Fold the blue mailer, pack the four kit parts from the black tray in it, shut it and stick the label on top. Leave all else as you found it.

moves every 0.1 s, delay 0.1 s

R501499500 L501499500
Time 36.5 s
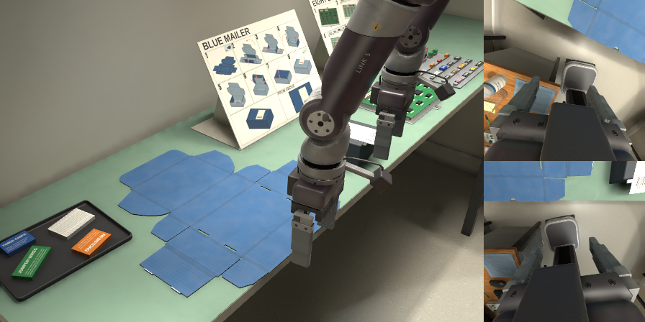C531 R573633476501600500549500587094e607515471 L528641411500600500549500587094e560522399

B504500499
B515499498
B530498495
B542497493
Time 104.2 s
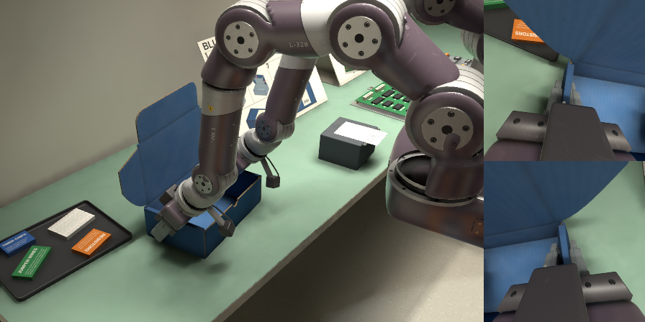C531 R486674504447579531551501586021e543564486 L457673457448580530551501586013e503560433

R500500501501500499490
R500500501502500499490
R500502500502500500491
R499505500501500500492
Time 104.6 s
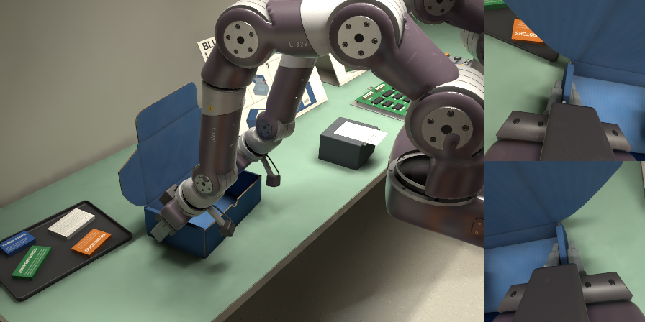C531 R486673505447579531551501586016e543563486 L457673457448580530551501586013e503560433

R499508500501500500492
R499509499501500500493
R499510499501500500493
hold
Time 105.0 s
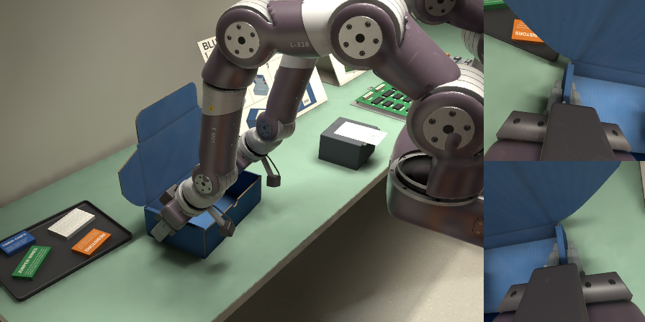C531 R486673505447579531551501586014e543564486 L457673457448580530551501586013e503561433

hold
hold
hold
R499509500
R500508501
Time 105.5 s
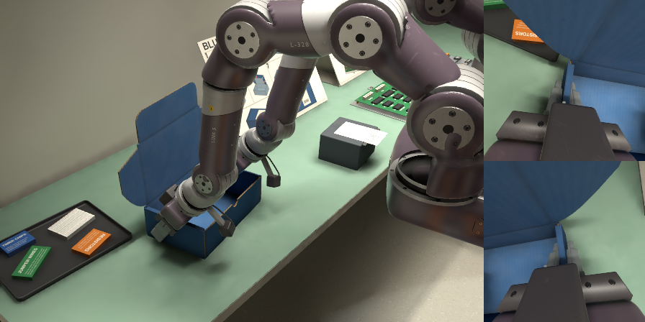C531 R486673505447579532551500586013e543564486 L457673457448580530551501586013e503561433

hold
R500508501
hold
hold
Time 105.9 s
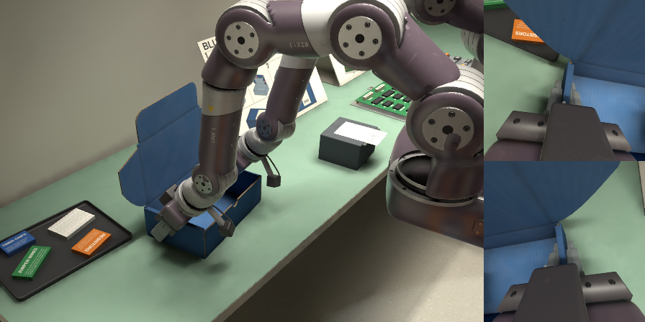C531 R486673505447579532551500586013e543564486 L457673457448580530551501586013e503561433

R500509500500499500509
hold
R500509500500500501509
R500510500
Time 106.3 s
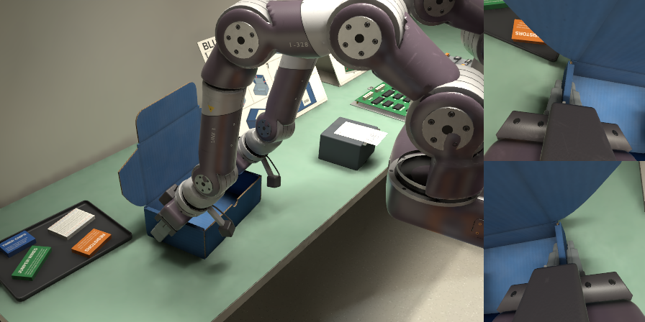C531 R487674505448579531551500586014e543564486 L457673457448580530551501586013e503561433

R500511501
R500513501
R500513501502500503500
R500514501
